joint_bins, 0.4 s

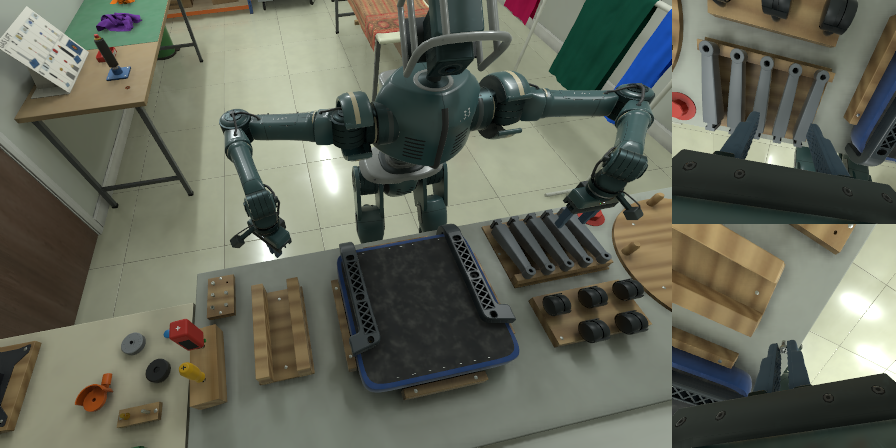R joints 97 110 -97 122 -93 91 -118, 263 -482 167, 0 -1 -100, -76 -65 0, 10. L joints 104 76 -96 122 -83 95 -134, 365 326 223, 0 0 -100, 1 -100 0, 60. Torso joints 368. Base. Camera 766 -377 968, -57 8 -82, 18 98 -3

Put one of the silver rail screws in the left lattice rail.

122 96 129 174 129 124 206 17 128 128 128 128 128 128 128 140 128 128 128 128
